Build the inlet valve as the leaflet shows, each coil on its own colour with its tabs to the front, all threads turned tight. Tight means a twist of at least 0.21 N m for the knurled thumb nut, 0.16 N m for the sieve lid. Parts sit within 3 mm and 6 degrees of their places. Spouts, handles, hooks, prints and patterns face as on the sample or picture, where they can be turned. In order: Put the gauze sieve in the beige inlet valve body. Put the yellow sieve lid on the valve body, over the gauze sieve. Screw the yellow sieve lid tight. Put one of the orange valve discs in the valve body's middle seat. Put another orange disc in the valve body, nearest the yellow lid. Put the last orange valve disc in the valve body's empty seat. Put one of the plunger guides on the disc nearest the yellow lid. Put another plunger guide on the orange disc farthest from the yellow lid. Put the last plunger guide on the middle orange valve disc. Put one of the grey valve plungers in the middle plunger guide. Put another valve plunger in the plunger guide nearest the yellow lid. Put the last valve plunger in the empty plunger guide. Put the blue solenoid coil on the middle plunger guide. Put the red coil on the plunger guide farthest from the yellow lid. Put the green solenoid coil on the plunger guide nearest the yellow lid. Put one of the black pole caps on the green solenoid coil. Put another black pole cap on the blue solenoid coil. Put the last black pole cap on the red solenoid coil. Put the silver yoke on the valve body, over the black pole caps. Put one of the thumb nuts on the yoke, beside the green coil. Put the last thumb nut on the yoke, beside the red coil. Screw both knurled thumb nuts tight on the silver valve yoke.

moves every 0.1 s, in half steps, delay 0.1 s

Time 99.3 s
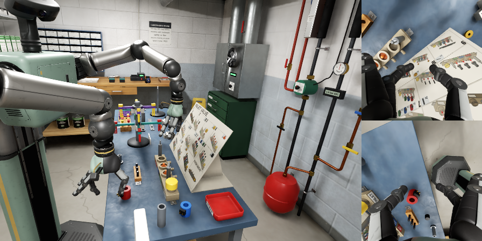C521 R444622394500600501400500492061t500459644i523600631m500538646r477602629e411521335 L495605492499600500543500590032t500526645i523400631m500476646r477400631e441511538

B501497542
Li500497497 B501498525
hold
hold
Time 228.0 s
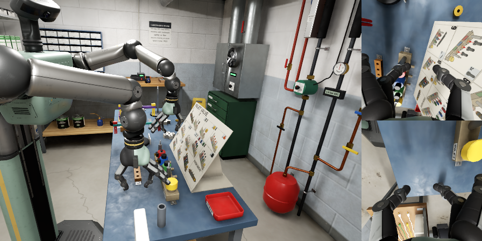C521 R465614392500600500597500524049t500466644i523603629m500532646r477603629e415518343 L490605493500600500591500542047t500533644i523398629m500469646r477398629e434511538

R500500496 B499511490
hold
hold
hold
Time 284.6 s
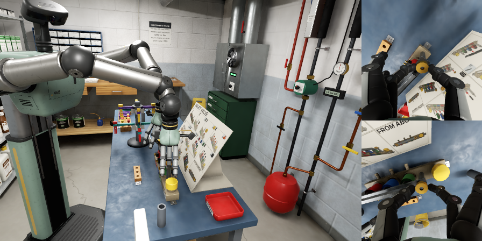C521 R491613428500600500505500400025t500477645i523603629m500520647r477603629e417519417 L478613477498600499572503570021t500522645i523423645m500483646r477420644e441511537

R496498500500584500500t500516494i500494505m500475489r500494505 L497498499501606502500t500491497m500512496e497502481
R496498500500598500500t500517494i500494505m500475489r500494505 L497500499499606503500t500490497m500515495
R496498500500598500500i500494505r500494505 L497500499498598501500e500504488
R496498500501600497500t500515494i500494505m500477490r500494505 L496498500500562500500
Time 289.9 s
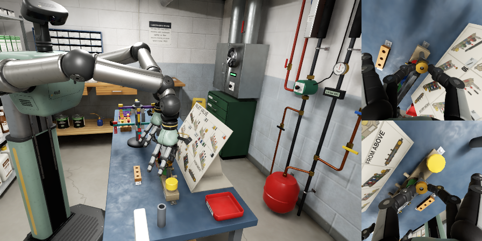C521 R491613428500600500445500417021t500479644i523598633m500518646r477598633e418521416 L478613477500600500580500560021t500520644i523402633m500482646r477403633e443514538

R496498500500600500500i500494505m500476489r500494505 L498498501498602501500t500488496i500506505m500518493r500507505
R496498500500600500500t500516494i500493504m500477490r500493505e505514511 L498498501498602501500t500489497i500507505m500517494r500507505
R496498500499600498500i500495504r500493504e503504508 L498498501500596500500t500490497m500516494r500507504e494490487
R497498499501600497500t500515495i500495503m500478491r500496503e503504508 L497498499500560500500t500491497m500515494r500507504
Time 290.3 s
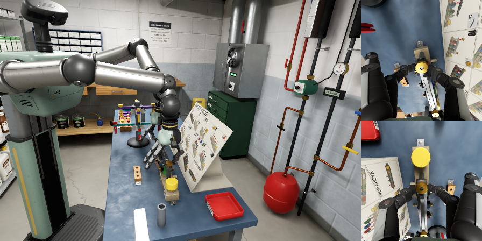C521 R491613428500600500403500477021t500480644i523589639m500518646r477591639e418525416 L478613477500600500599500488021t500520644i523409639m500482646r477410639e440508536

R497498499502602499500i500494503r500495503e503506508 Lt500492498i500504502m500514495r500506503
R497498499502600499500t500514495i500496502m500479491r500495503e504506514 Lt500493498i500504502m500513496r500506503
R496498500500594500500t500513495i500496502r500498501 L498498501500500500500t500494498i500505503m500512496r500505503
R496498500500558500500t500512496i500496502m500481493r500498501e503506508 Li500505503m500511496r500505502
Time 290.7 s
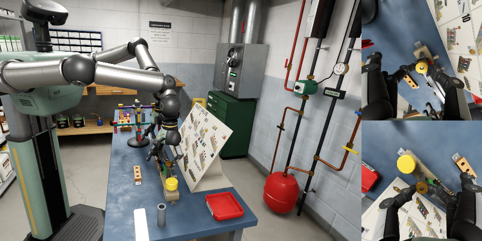C521 R491613428500600500418500558021t500480644i523584642m500518646r477585642e418525416 L478613477500600500595500470021t500520645i523415642m500481647r477418643e440508535

Rm500482493r500498501 Lt500495498m500510496r500504502
Rt500511496 Li500502501m500509497r500502501
Ri500497501m500483493
Rt500508497i500498501m500487495 Lt500496499m500508498
R497498499499498498500t500503499i500501500m500496499 L498498501500498500500t500499500m500503499
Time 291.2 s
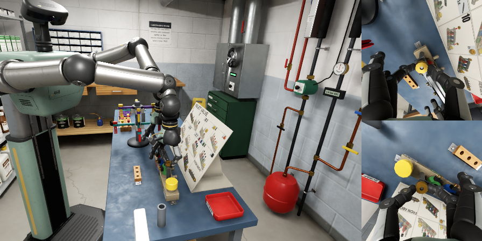C521 R491613428500600500423500564021t500480644i523579645m500519646r477583643e418525416 L478613477500600500596500470022t500521644i523418644m500481647r477421645e440508535

R497498499499494498500t500499500m500500501r500501500 L498498501500494500500t500501500m500499500
R496498500500484500500m500501500 L497500499499484498500
R496500500500470500500t500499500 L496500500499470498500t500501500
R497500502500442500500t500499500m500500499 L497498502500442500500t500501500m500499500
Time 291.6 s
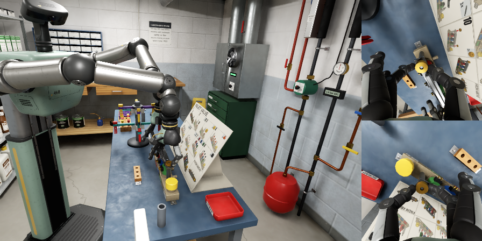C521 R491613428500600500418500557025t500479644i523581644m500521647r477585643e418524416 L478613477500600500598500479025t500522645i523418644m500479647r477421645e440508536

R496498500498416501500t500496500m500502499r500501499 L498498501502416499500t500504500m500497500
R496496500498404501500t500497500m500503500 L497498499502406499500t500504500
R496498500500404500500r500501499 L496498500500404500500m500497500
R496498500500404500500t500499500i500502498m500501500r500502499e503502508 L498498501499404498500i500492495r500491495
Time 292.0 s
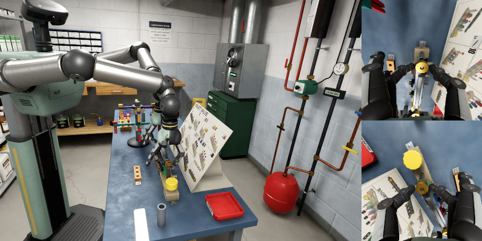C521 R491613428500600500401500489030t500476645i523581644m500523646r477585642e417520416 L478613477500600500587500548031t500525645i523418644m500477647r477421645e443514538

R496498500500404500500t500499500i500510494m500501500r500509494 L498498501501404497500i500487492r500486492
R496500500498404501500t500499500i500516490r500510493e504508510 L498500501502402499500i500487491r500483489e501508494
R496498500498404501500t500499500i500515490e505512511 L498498501500410500500i500488491r500487491
R497498502500404500500t500499500i500511492r500509493e504514507 L497496499500444500500i500491493r500489492
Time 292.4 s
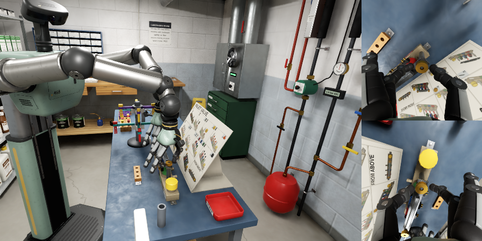C521 R491613428500600500433500426032t500475645i523595636m500524646r477594637e418520417 L478613477500600500535500594033t500526645i523405635m500475647r477405635e444517539

R497498502500402500500i500507494r500508493 L496498500500480500500i500493494r500493494
R496498500498404501500i500505496r500507494e502500511
R496498500498410501500 L497500502r500499499
R497498499500444500500i500503497 Lr500496496
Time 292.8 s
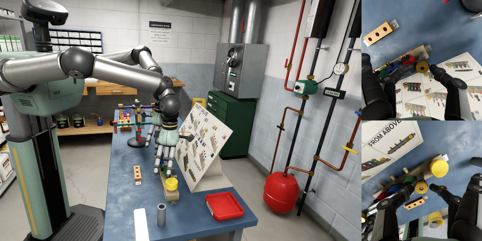C521 R491613428500600500490500401032t500474645i523600631m500524646r477601630e417519417 L478613477500600500526500597033t500526645i523399630m500475647r477401632e444518539

R497498499i500502498 Lr500496496
Li500499500
Ri500503498 Lr500496496
Rt500501500i500502498m500499500 Lt500499500m500503500r500496497
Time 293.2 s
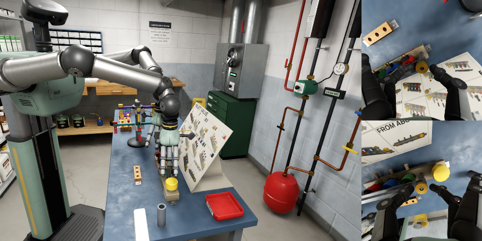C521 R491613428500600500507500400032t500474645i523601631m500524646r477602629e417518417 L478613477500600500526500596033t500526645i523397629m500475647r477401633e444518539

R496498500t500504500m500496500 Lt500495500m500506500
R496498500500502500500 L498498501499502498500
R496498500500506500500t500504500m500496500 L498498501499506498500t500495500
R496498500500516500500m500496499 L498496501500516500500t500497499i500501501m500506498r500501500
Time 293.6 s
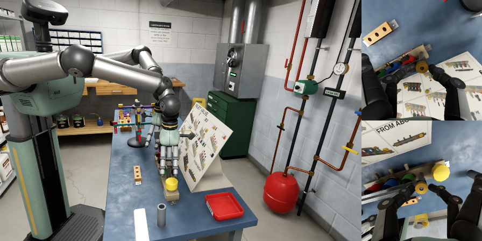C521 R491613428500600500505500400026t500477645i523603629m500521646r477602629e417518417 L478613477500600500528500596024t500522645i523397629m500480647r477398629e444518540

R496498500500550500500t500511496i500496503m500483494r500496503 L496498500501550502500t500493497i500503503m500513495r500503503e494486487
R496498500502582499500t500520492i500494505m500471486r500494505 L497498499500584500500t500488496i500506505m500520492r500506505
R496498500502598499500t500522490i500494505m500468483r500494505 L498498501500598500500t500489496i500507506m500517493r500506505
R496498500500600500500t500522491i500494505m500470485r500494505 L497498502500602500500i500507505m500518493r500507506
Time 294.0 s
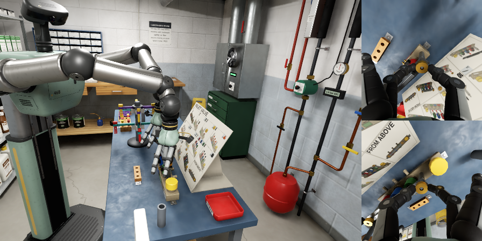C521 R491614428500600500453500412021t500479644i523598633m500518645r477597633e418522416 L478613477500600500574500568021t500521644i523402633m500482646r477404635e443514538

R496498500499600498500t500520492i500494505m500472487r500494505 L497498502498602501500i500506505m500517494r500506504e488472481
R496496500499600498500t500519493i500493505m500473488r500493505e504518507 L498498501499602503500i500507505r500504502
R496498500502600499500t500518493i500493504m500473488r500493504e505510511 L498498501500602500500t500490497i500507504m500516494r500503502e493488485
R496498500502600499500t500517493i500493504m500475489r500493504e504504514 L498498501500594500500t500491497r500506504
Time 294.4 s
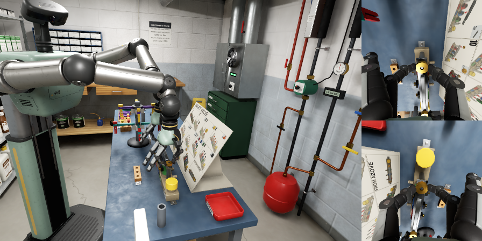C521 R491614428500600500405500468021t500480644i523590639m500518645r477590639e418525416 L478613477500600500600500497021t500521644i523410639m500482646r477410639e440508536

R496498500502602499500t500516494i500493504m500476490r500493504 L498498501500560500500i500505503r500507504e500502493
R496498500502600499500i500493504r500493504e504508510 Li500507504m500515494r500504502
R496498500500600500500i500493504m500477490r500493504e503502512 L498498501m500515495r500502501
R496496500499592498500t500515495m500477491 L498498501500500500500t500492498i500504502r500503501
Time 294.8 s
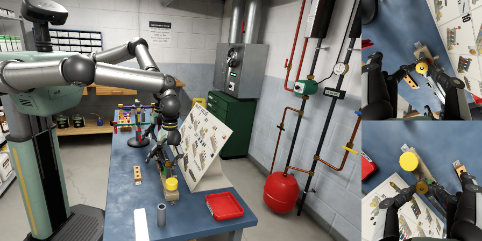C521 R491614428500600500409500543021t500480644i523582643m500518646r477582643e418525416 L478613477500600500596500471021t500521644i523418643m500482646r477416642e440508535

R496498500499560498500i500496502m500478491r500497501e503506508 L498498501i500502501
Li500502501m500515495
Rt500514495m500479492r500498500 Lm500514495r500504501
Rm500480492 Lt500493498m500513496r500503501
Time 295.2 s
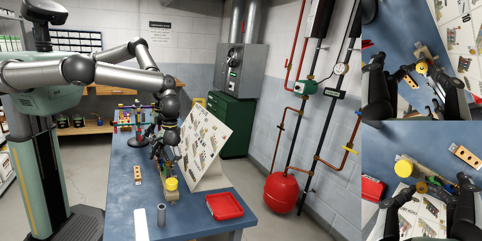C521 R491614428500600499424501565021t500480644i523579645m500518646r477578645e418525416 L478613477500600500596500470021t500521645i523420645m500482647r477420644e440508535

Rt500510497m500485495 Lt500495498m500509497
R496498500500498500500t500503499m500495499r500501500 L498498501500498500500t500498499m500503499r500498500
R496498500500494500500t500499500m500499500 L498498501500494500500t500501500i500499500m500500499r500498499
R496498500500484500500m500501500 L498498501500484500500m500499500
R496498500500470500500t500499500 L498498501499470498500t500501500
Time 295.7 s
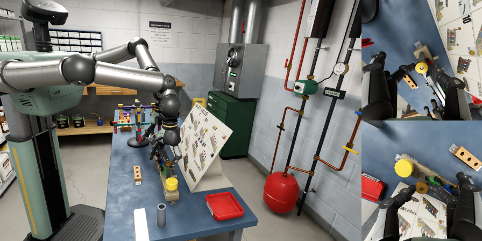C521 R491613428500600500421500562024t500478645i523578645m500520646r477579645e418525416 L478613477500600500597500474024t500522644i523420645m500480647r477420644e440508535

R497498499500442500500t500499500 L496498500499442498500t500502500r500499500
R497498502500416500500t500497500m500502500 L496498500500416500500t500504500m500498500
R497498502500406500500m500503499 L498498501500408500500t500504500m500497500
R496498500498404501500 L498500501502404499500
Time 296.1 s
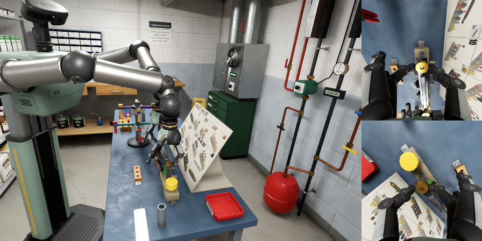C521 R491613428500600500402500517027t500477645i523578645m500521646r477579645e418522416 L478613477500600500597500523028t500524645i523419645m500478647r477419644e442511537

R496500500498404501500e502500511 L497498499502402499500i500494496m500497500r500494497e506524499
R496498500500404500500t500499500i500512493m500501501r500512494e503510505 L496498500499404498500i500491494r500487492
R494500499500404500500t500499500i500517490r500514492e503510505 L497498499499404498500i500484489r500486492e504514500
R497498502500402500500i500519488m500501501r500514492e503506508 L497500502500410500500i500484489r500487491e501506494
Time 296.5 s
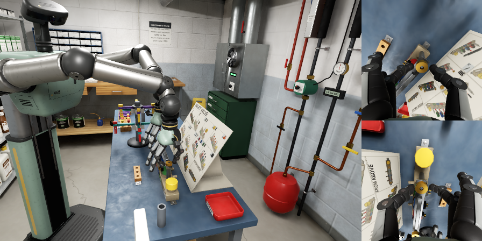C521 R491614428500600500421500439032t500475645i523587640m500524646r477587641e417520416 L478613477500600500549500587033t500526645i523411639m500475647r477409638e444517539

R497498502500404500500t500499500i500513491r500512491e504508510 L498498501502446499500i500488491r500490492
R496498500498404501500i500508493r500511492e504508510 Li500493494r500493494
R496498500498404501500i500505496 L497498499500498500500r500495496
R497498499500410500500r500505496 Li500496496
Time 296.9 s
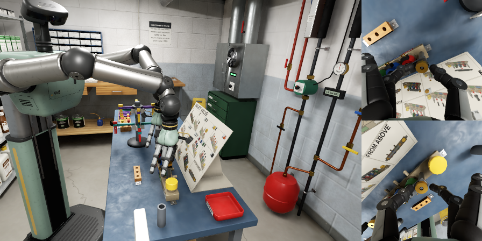C521 R491613428500600500472500404032t500474645i523600632m500524646r477599632e417520416 L478613477500600500526500596033t500526645i523401633m500475647r477400631e444517539

R497498499500444500500i500502498 Li500496496
R496498500500480500500r500501499
hold
hold
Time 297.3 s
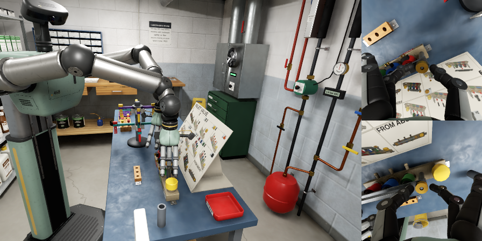C521 R491614428500600500507500400032t500474645i523602630m500524646r477602630e417517417 L478613477500600500527500596033t500526645i523402633m500475647r477398629e444517539

Rt500501500m500499500 Lt500499500m500503499
R497498499499504498500t500505500m500495500 L497498502500502500500t500496500m500506499
R497498499499508498500 L497498502500506500500m500506500
R496498500500516500500t500505500m500495500 L498498501500516500500t500496500
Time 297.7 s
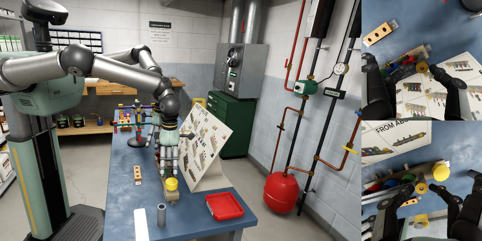C521 R491614428500600500505500400028t500476645i523602629m500522647r477600631e417517417 L478613477500600500528500596028t500524645i523402633m500478646r477398629e444517539

R496498500502548499500t500506498i500499502m500490497r500501499 L498498501500550500500t500499500m500501500
R497498499502582499500t500513495i500496504m500479491r500498501 L498498501500584500500t500494498i500497497m500510496r500501501
R497498499502598499500t500518493i500494505m500473488r500495504 L496498500498598501500t500487495i500499500m500521491r500504503
R497498502500602500500t500515494i500492506m500478490r500493505 L497498502498602501500t500483493i500503502m500528487r500507506e490476485
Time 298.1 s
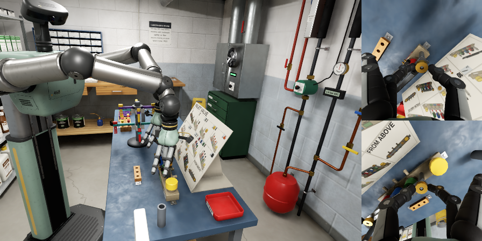C521 R491614428500600500461500408021t500479644i523601631m500518646r477598633e417520416 L478613477500600500567500574023t500522644i523402634m500481646r477398630e443514538

R497498502500598500500t500516494i500492506m500478491r500495504 L497498502500600500500i500505504m500525489
R497498502502598499500t500515495i500495504m500479492r500497502 L498498501500600500500t500483494i500506505m500525489r500506505
R496498500502602499500t500514495r500499500e503512505 L498498501500604500500i500507505r500507505
R496498500500600500500t500513496m500480492r500499500e503502512 L498498501500596500500t500484494i500505503m500524489r500506504e495494489
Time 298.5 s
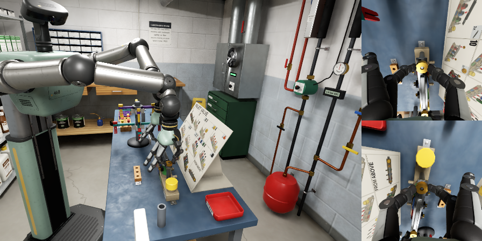C521 R491614428500600500408500460020t500480644i523589640m500518646r477590640e418525415 L478613477500600500600500506020t500520644i523407637m500483646r477405636e441509536

R496498500500600500500t500512496i500499500m500481493r500497502 L498498501500560500500i500503502m500524490r500504503
R497498502500600500500t500511496i500499500m500483493r500494503e503508508 Lt500486495i500504502m500523490r500505503
R497498502502600499500t500510497i500499500m500484494e503504508 L498498501500502500500t500489496i500505503m500519493r500505503
R496498500502594499500t500509497i500496502m500485495r500497502e503504508 Lt500494498m500511496r500503502
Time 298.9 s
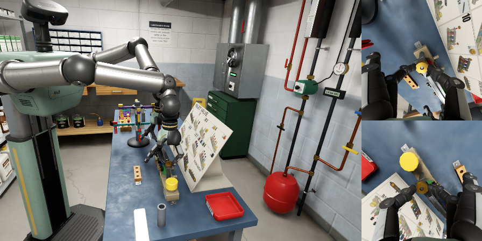C521 R491614428500600500409500542021t500480644i523588640m500519646r477584642e418525416 L478613477500600500595500470020t500520644i523414641m500482646r477413641e440507535

R496498500500560500500i500494503r500496502 Lt500496499i500505502m500508498r500503502
Ri500494504m500486495
Rt500508497i500494503m500487495r500498501 Li500503501r500501500
Rr500498500 Li500504502m500509497r500499499
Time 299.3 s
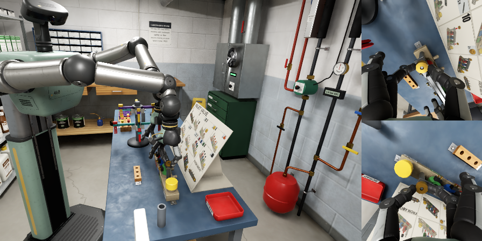C521 R491614428500600500424500565021t500480645i523582644m500519646r477580644e418525416 L478613477500600500596500470022t500521644i523419644m500481646r477416643e440507535

Rt500506498i500499500m500490497r500499500 Lt500496499i500503501m500507498
Rt500502499i500503499m500497499 L498498501500498500500t500499500i500501500m500502500r500499500
R497498502499496498500t500499500m500501500r500501500 L498498501500494500500t500501500i500498499m500499500r500501501
R497498502499484498500 L498500501500484500500
